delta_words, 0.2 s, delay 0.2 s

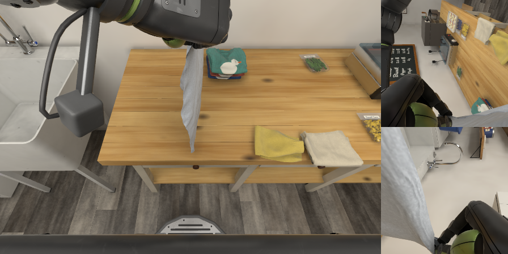R 10 147 535, 2 67 75, -99 -6 8, 0, tips 14 38 126, 17 50 125, 6 45 63, -10 43 56, -22 42 51. L 5 158 261, 0 69 72, -100 1 -1, 0, tips 11 -41 125, 17 -51 126, 6 -45 63, -10 -43 56, -22 -42 51. Base. Head 0 56. Camera 1426, 0 83 55, 100 0 0

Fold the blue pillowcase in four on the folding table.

R left 3 down 3 away 5 ccw 4 tipright 4t503522492i504482493m500500500r500500500l500500500 L left 4 up 12 near 2 tipnear 2 cw 1t507479492i504520491m500500501r500500500l500500500 E500500
